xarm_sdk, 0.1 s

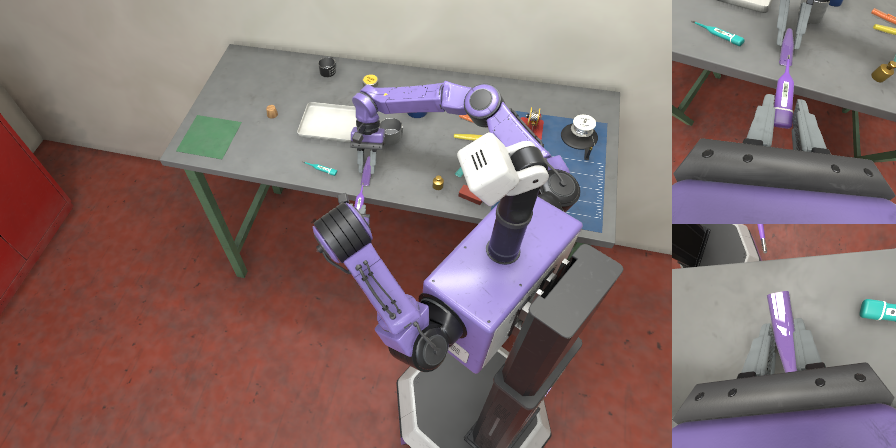R 595 -159 23, -24 35 -91, 83 56 0, 26. L 487 -2 65, 48 -71 -52, -83 -56 0, 25. Base. Camera -188 610 1331, 45 -35 -82, -71 -69 -9
right.set_servo_cartesian([594.5, -159.1, 22.7, -180.0, -25.2, 124.0])
right.set_gripper_position(234)
left.set_servo_cartesian([487.1, -2.4, 65.4, 180.0, -58.5, -55.9])
left.set_gripper_position(230)
base.move(0.0, 0.0, 0.0)

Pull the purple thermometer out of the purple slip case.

right.set_servo_cartesian([594.4, -158.8, 22.7, -180.0, -25.1, 124.1])
right.set_gripper_position(505)
left.set_servo_cartesian([491.1, -1.2, 66.2, 180.0, -58.5, -55.8])
left.set_gripper_position(3)
